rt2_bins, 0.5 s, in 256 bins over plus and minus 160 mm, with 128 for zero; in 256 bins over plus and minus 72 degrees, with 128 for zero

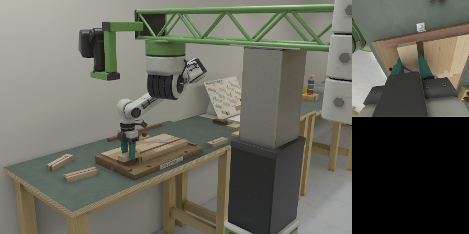R 663 -82 78, 0 1 -100, 100 3 0, 41. Base. Camera -564 865 677, 67 -69 -26, -72 -70 1

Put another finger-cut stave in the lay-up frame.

0 128 124 127 128 128 128 172 128 128 128
